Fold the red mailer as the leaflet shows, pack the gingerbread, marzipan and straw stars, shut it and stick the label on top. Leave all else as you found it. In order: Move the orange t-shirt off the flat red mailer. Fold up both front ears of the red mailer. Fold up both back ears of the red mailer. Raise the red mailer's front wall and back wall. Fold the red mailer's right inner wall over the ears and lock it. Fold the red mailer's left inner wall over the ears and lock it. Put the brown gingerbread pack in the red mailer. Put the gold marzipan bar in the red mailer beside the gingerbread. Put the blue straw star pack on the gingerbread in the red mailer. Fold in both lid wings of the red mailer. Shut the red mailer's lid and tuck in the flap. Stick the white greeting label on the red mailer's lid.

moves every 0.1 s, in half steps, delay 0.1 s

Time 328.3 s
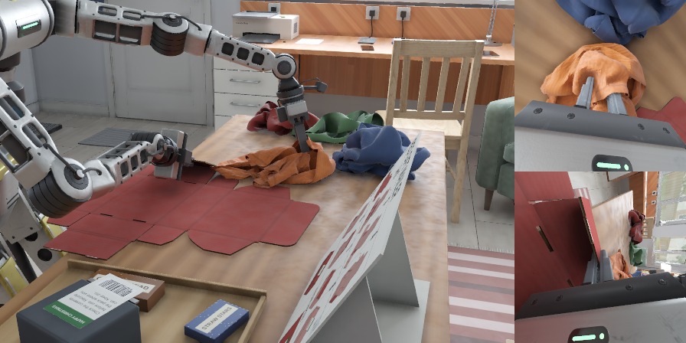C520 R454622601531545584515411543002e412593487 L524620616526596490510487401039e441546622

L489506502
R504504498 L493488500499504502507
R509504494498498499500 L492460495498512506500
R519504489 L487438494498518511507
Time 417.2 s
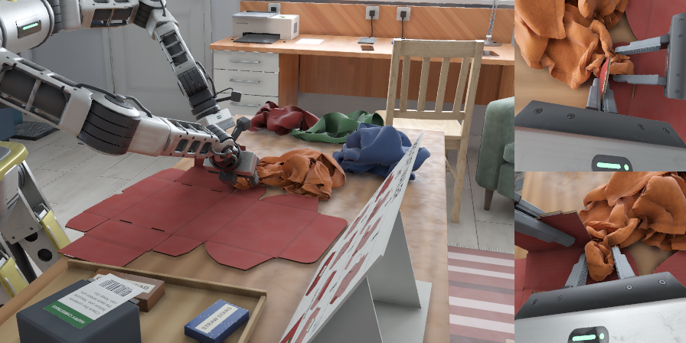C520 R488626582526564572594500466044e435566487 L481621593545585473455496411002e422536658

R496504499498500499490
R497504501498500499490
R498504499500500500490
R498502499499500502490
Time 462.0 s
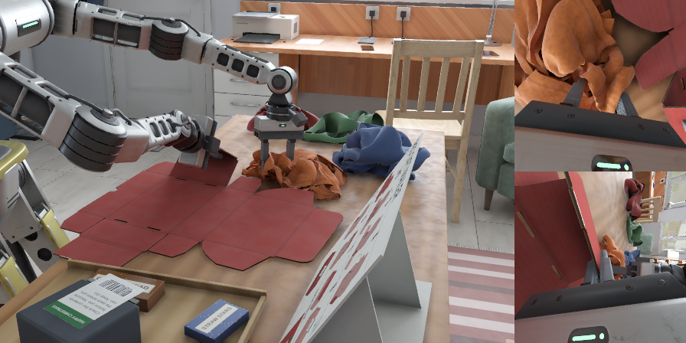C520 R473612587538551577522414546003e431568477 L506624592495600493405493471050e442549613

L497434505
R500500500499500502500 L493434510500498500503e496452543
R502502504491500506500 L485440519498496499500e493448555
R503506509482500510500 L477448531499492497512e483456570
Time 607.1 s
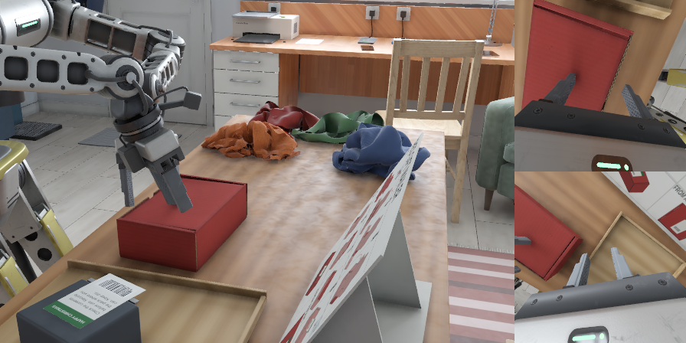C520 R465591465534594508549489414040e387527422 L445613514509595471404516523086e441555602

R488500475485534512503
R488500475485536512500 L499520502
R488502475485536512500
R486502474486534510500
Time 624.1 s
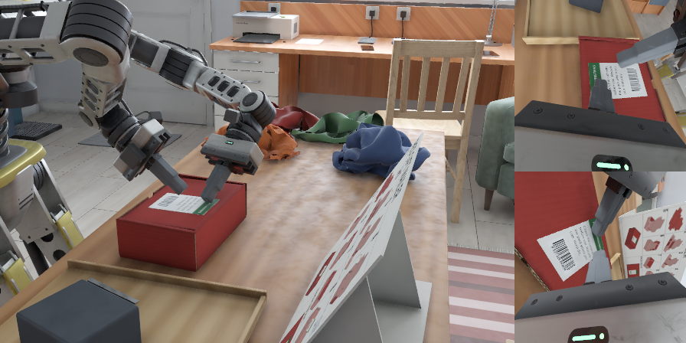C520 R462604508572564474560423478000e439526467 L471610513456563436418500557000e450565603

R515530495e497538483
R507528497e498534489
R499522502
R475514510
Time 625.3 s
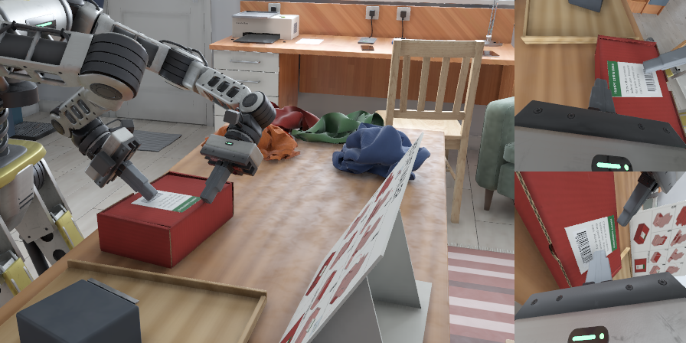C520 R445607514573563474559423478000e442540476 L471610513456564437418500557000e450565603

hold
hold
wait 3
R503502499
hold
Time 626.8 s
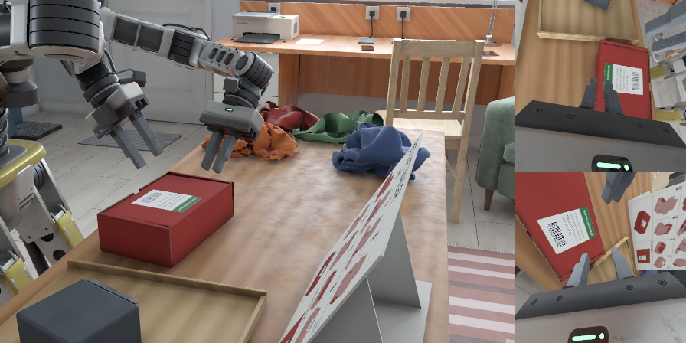C520 R447586506554581477572442463047e432522454 L473594519466575444413496548020e454554610

R493428438519512529500 L501474601520486494500
R493432441516512527500 L502478602522486493522
R494444451513510523500 L501480604523488494500e481462573
R496456462511508519500 L502480602520488494500e478464567
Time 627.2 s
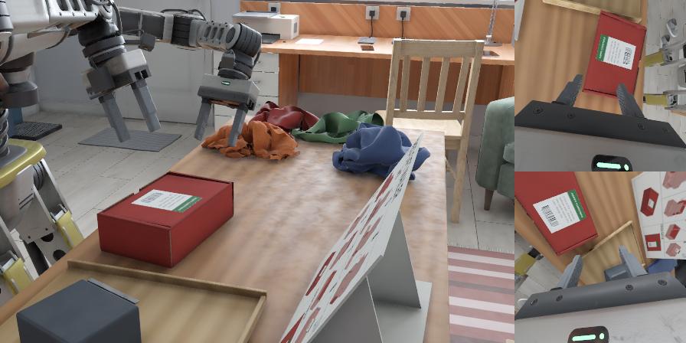C520 R446570493534593484578463450067e411515433 L473589540476585453408494538064e452547627

R496476476 L502480595519488496503e474470562
R499492490499502504500 L501482587518488495500e475474553
L501486572515490495500e478480541
L500490558514492497500e482484531
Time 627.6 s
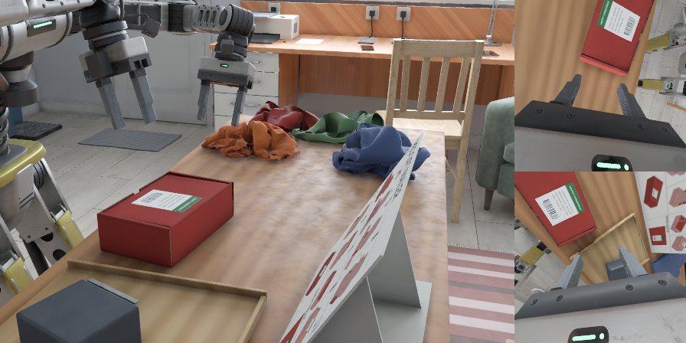C520 R445566489527595487579470447067e404515429 L474585560483591463404494528067e447540641

L501494532
hold
L500500500
L500500500
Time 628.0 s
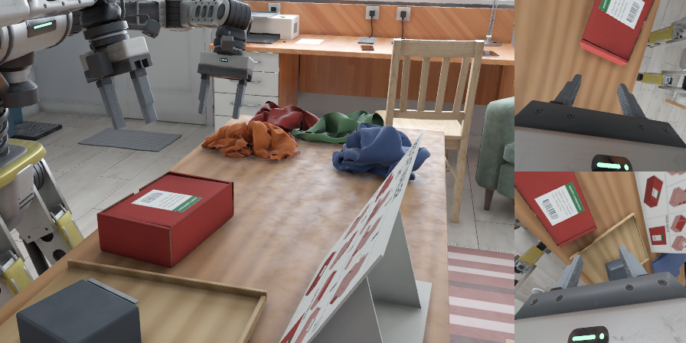C520 R445566489527595486579470447067e404515429 L474583566485593467403493525067e444537645

R499504504502500501473
R499526523504502505500
R498548544507504512460
R497558555507506514474
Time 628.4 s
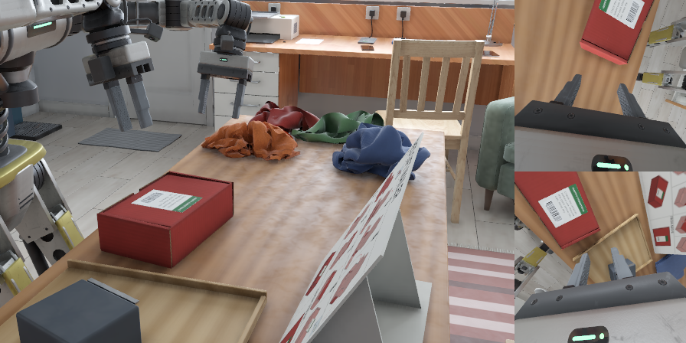C520 R445569492524596488579473445025e406515430 L474583566485593467404493525067e444537645

R498558558507506514485
R496558557508506513500e551516538
R497560555510506514500e547518541
R497558555510504514500
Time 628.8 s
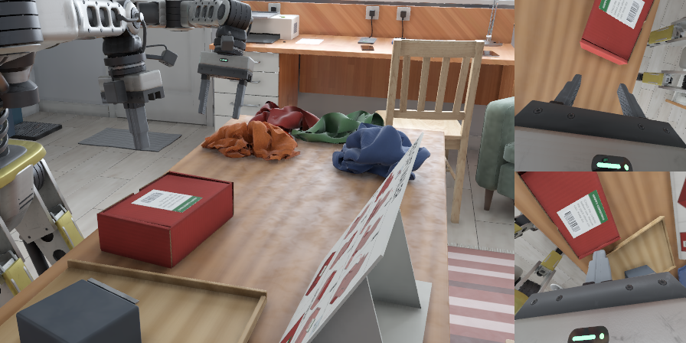C520 R445582504513599493579485441000e418518438 L474583566485593467404493525067e444538645

R497558555508504513500
R498564551508506513500
R500568543508506513500
R501566532506502509500
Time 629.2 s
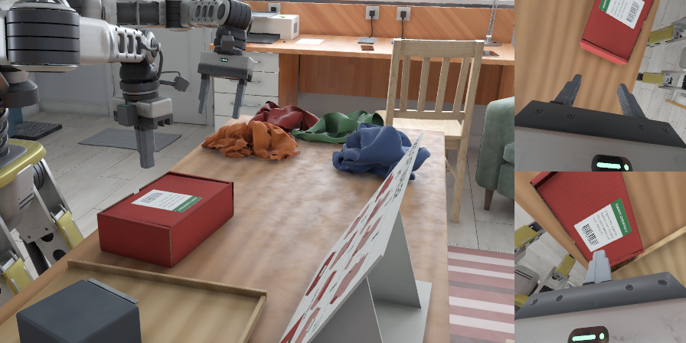C520 R444596516503600498578497437000e427525446 L474583566485593467404493525067e444538645

R500560522
R500550514
R501540510
R501530506
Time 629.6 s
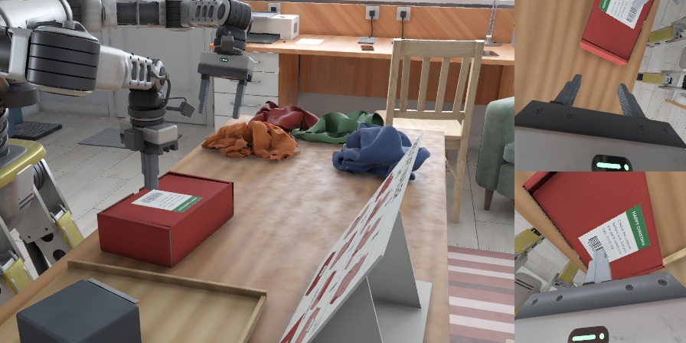C520 R444608520500600500577500437000e431533451 L474583566485593467404493525067e444538645

R502522501
R500516500
R500512500
hold
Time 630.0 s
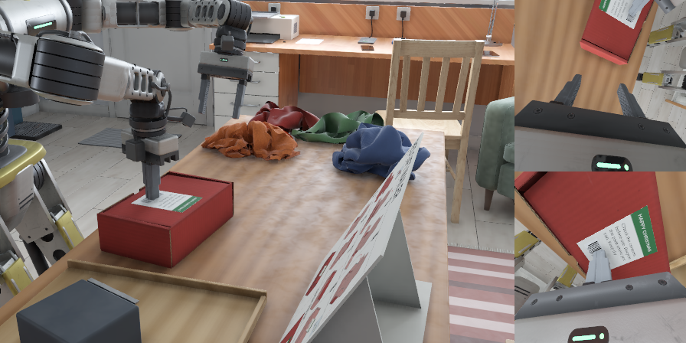C520 R444612521500600500577500437000e432536452 L474583566485593467404493525067e444538645

hold
R498498499
R497488501e502484501
R488488504e502486504
R480492508
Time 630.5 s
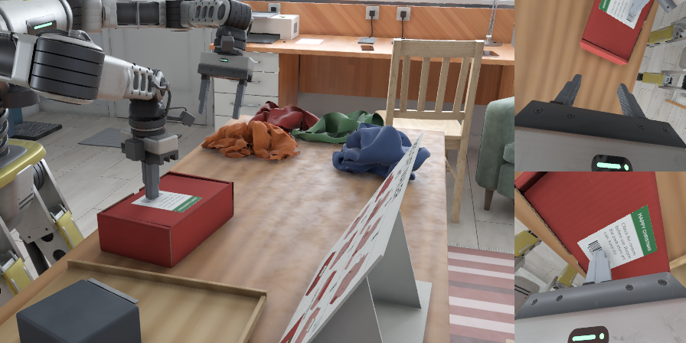C520 R444611520500600500577500437000e432535452 L474584566485593467404493525067e444538645

R486502507
R492510504
R499514502
R500512500
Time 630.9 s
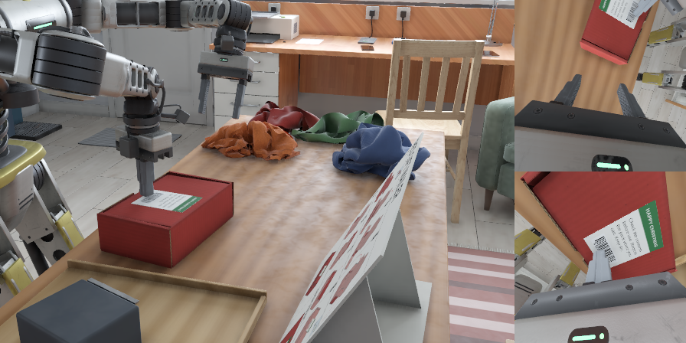C520 R441611522500600500577500437000e433535453 L474583566485593467404493525067e444538645

hold
R500506500
hold
hold
R499476497502502501500
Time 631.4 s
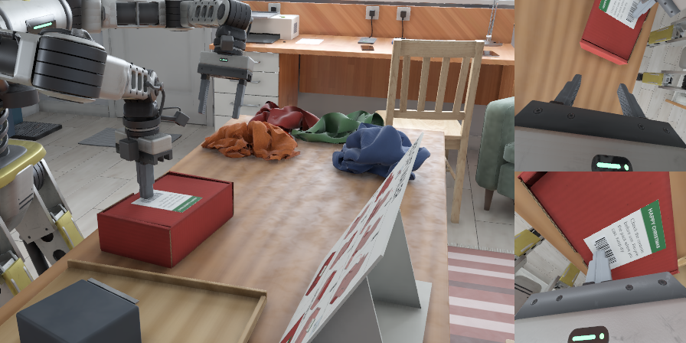C520 R441612522500600500577500437000e433536453 L474583566485593467404493525067e444538645

R502444494503504499510
R501416484505504496507
R497408472507504497521
R492412454508504498500
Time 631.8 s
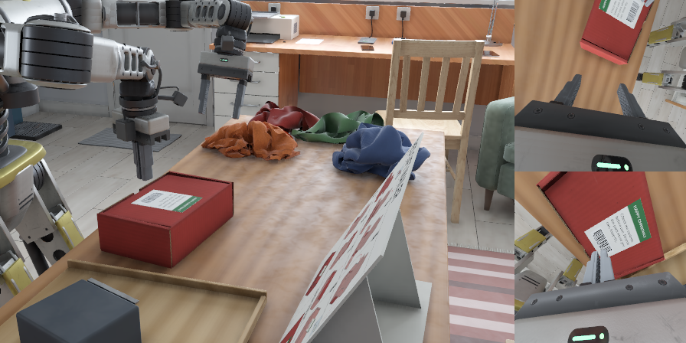C520 R441599519502600503576501435004e430531449 L474583566485593467404493525067e444538645

R486420438507504497540
R481426427507504497526e416468431
R480430425506506499514
R481436427506506499500
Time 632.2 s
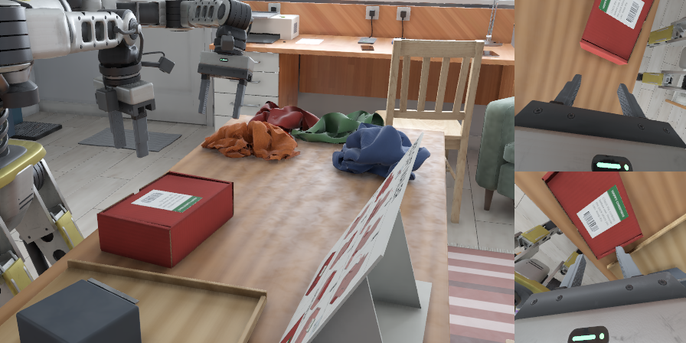C520 R438582506504600509574503433067e415523435 L474583566485593467404493526067e444538645

R481444435506504499500
R484452444506502499500
R488462456503502499500
R495478475
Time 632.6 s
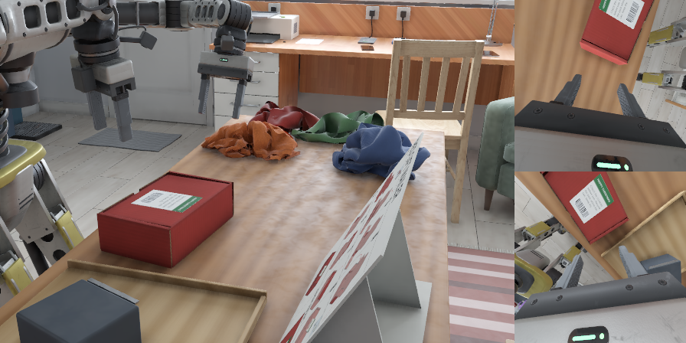C520 R434570493506599513572505431067e397522424 L474583566485593467404493526067e444538645

hold
hold
hold
hold
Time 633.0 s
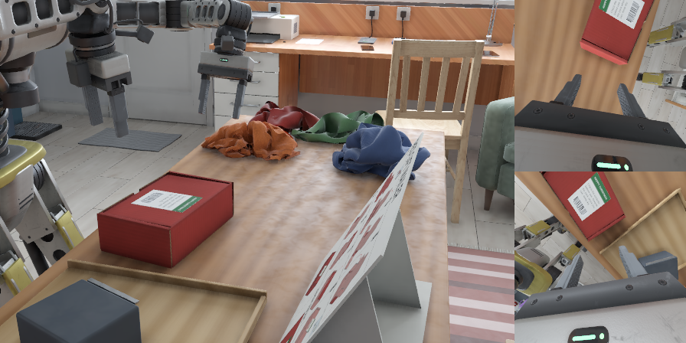C520 R434568491506599513572505430067e393522423 L474583566485593467404493525067e444538645

hold
hold
hold
hold
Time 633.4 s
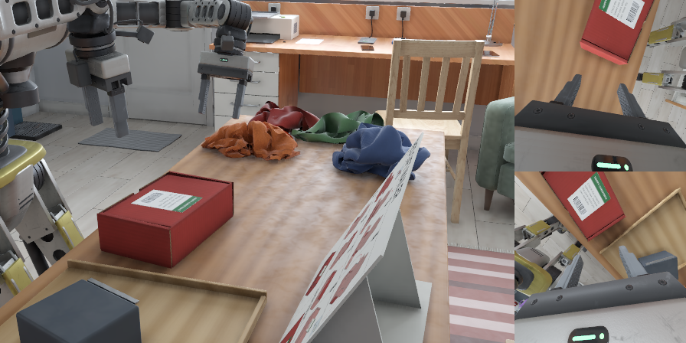C520 R434569491506599512571505430067e393522423 L474583566485593467404493525067e444538645

hold
hold
hold
hold
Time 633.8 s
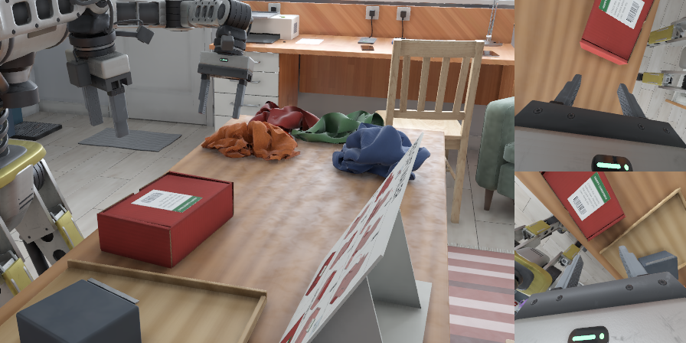C520 R434569491506599512571505430067e393522423 L474583566485593467404493525067e444538645

done
